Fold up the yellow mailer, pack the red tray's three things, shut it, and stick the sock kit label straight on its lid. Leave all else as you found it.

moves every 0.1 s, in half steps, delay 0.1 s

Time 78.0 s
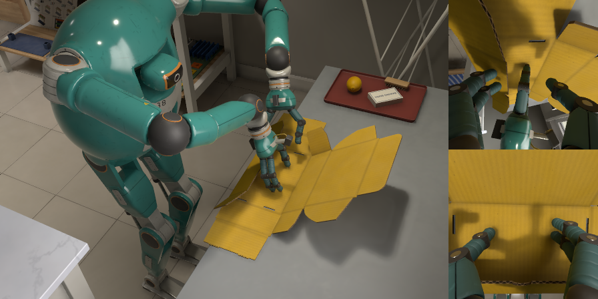C543 R519758498534592482460496408089t500446645i512552647m488552647e455677454 L523745521502582443589472464074t500545645i512452646m488456647e520690628

L462474511492508491500t500522500i500486503m500478500e498486523
Rm500502500 L455470514492510491500i500482501m500484499
L462470521495510497500i500484499
L479466528498506507500t500503500i500490498
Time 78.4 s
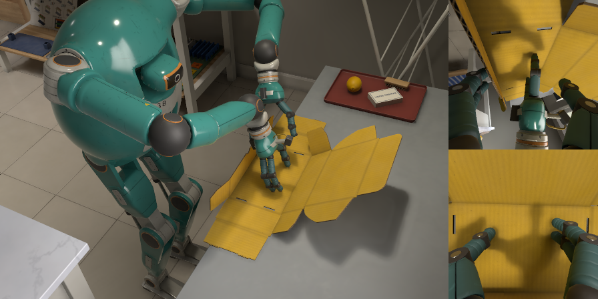C543 R519758498534592482461496408089t500446645i512552647m488553647e455677454 L514739524503579439585465460115t500568645i512437649m488434647e520688633

Rt500496501 L503466532505500522500i500496498
L527468532515492537500i500500499m500499500
L549476535515488540500
Rt500496500m500501499 L566488533507492531500i500501500
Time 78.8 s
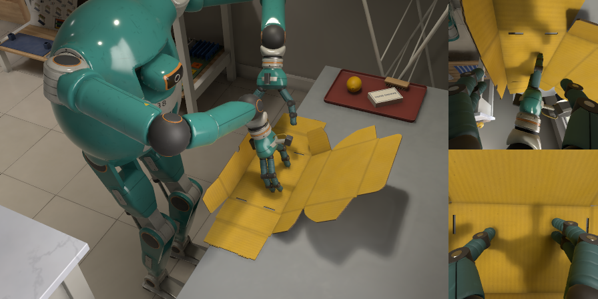C543 R519758498534592482461497408090t500446646i512552647m488553647e455677454 L516731531489582444591485461121t500569645i512431647m488432646e519680638

L574508533501496523500
L578524526497496518500
Rm500499500 L575540519496494514500
L568552514496492511500
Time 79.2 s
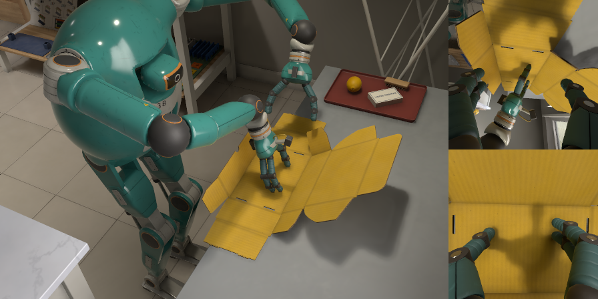C543 R519758498534592482461497408091t500446646i512552647m488554646e455677454 L531734537478579443593500464121t500570645i512432647m488432646e518681640

Rm500499501 L557562500496494511500
L544568482493496511500
Rt500497500 L529558476492498509500
L514528486
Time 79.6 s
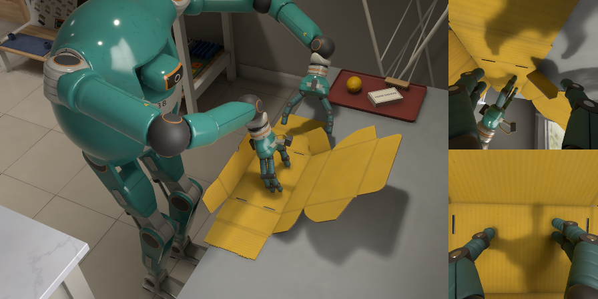C543 R519758498534592482461497408091t500445645i512552647m488554646e455677454 L542747536473574439594507467121t500570645i512432647m488432646e518690634

hold
Rm500498501
L501502502
hold
